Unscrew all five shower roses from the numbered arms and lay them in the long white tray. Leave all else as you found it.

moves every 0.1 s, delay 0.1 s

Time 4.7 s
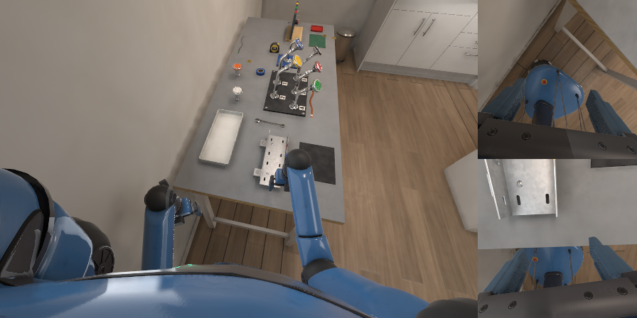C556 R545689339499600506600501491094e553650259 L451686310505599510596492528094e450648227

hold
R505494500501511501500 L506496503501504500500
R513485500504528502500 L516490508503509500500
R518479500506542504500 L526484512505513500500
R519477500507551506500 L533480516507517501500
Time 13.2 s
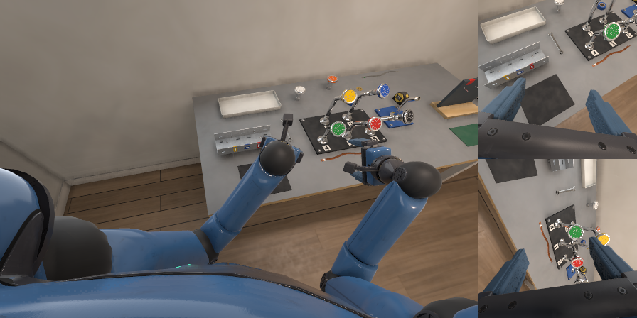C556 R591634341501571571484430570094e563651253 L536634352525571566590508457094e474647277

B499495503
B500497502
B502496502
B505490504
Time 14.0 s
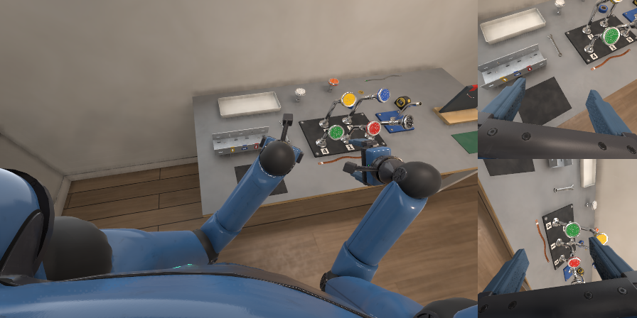C556 R591633341501571571484430570094e563651252 L536634352525571566590508457094e474647277

B519458517
B521454519
B524450521
B526446523
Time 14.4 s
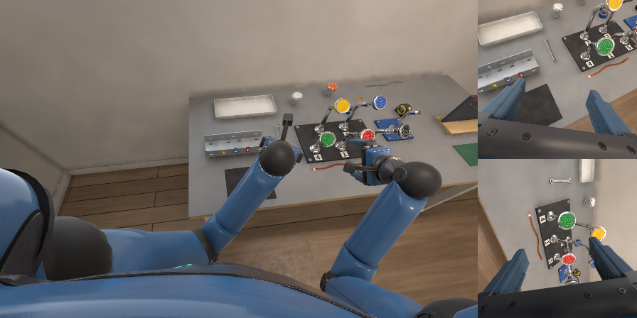C556 R591633341501571571484430570094e562651251 L536634352525571566590508457094e473647277

B527442524
B528439526
B529437526
B530437526
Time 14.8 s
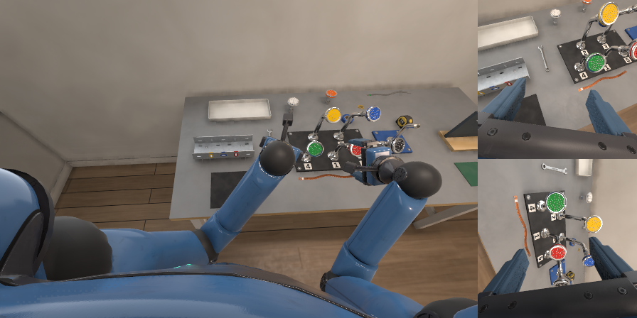C556 R591634341501571571484430570094e561651251 L536634352525571566590508457094e472647276

B530437527
B530437527
B530437526
B529439525
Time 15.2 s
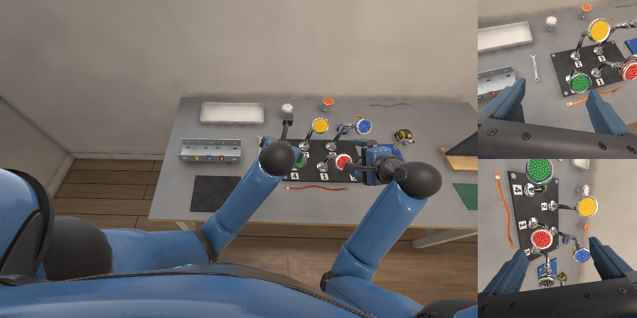C556 R591634341501571571484430570094e560651251 L536634351525571566590508457094e472647276

B527442525
B526445523
B524448522
B522453520
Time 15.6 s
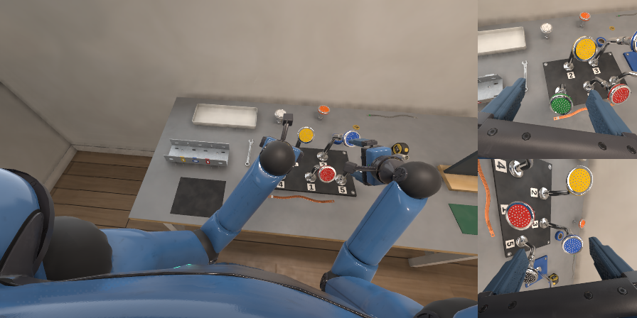C556 R590634341501571571484430570094e560651251 L536634352525571566590508457094e472647276

B519458518
B517463515
B514469513
B511476510
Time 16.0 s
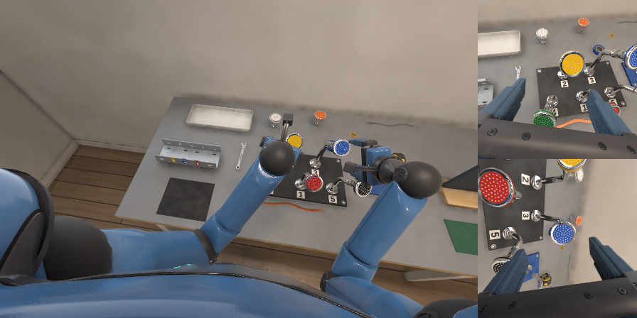C556 R590634341501571571484430570094e562651251 L536634351525571566590508457094e473647276

B508482508
B505488505
hold
hold
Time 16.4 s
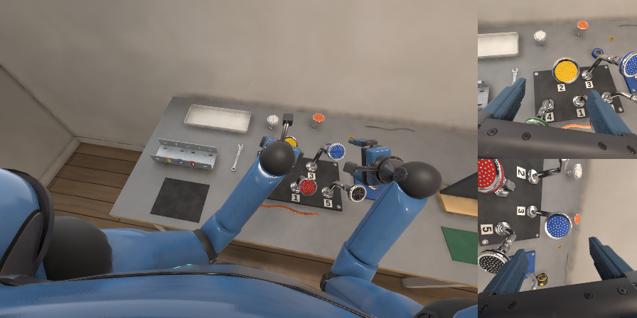C556 R590634341501571571484430570094e563651252 L536634351525571566590508457094e474647276

hold
hold
hold
hold
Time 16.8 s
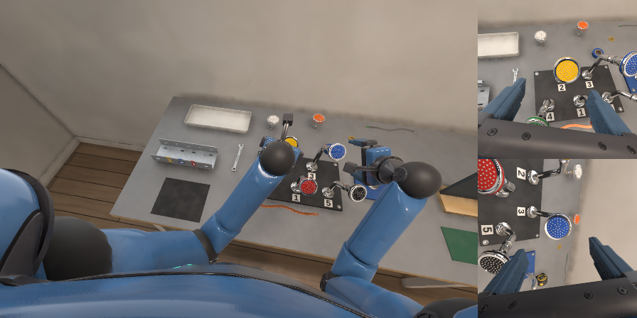C556 R591633341501571571484430570094e565651252 L536634352525571566590508457094e476647277

R500509509500511512500 L507508507500501501500
R497517518500524524500 L513517514501502502500
R496522523501532531500 L517522519501502502500
R496523524501536535500 L518524521501503502500
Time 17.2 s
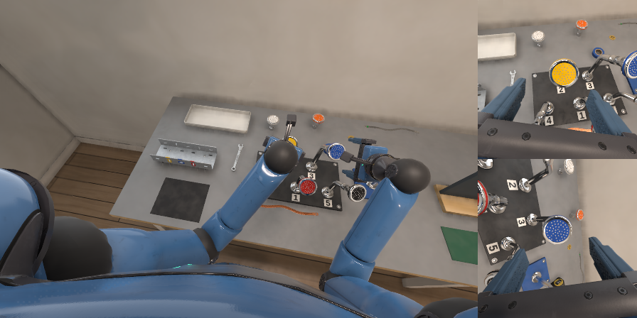C556 R590639346501571570518431570094e563651253 L540639356525571566589511455094e475646278

R497524525501537537500 L517526522501503502500
R499524524501538538500 L515525522501502502500
R499521521501539538500 L511521519
R500516517501538537500 L508516515501501500500
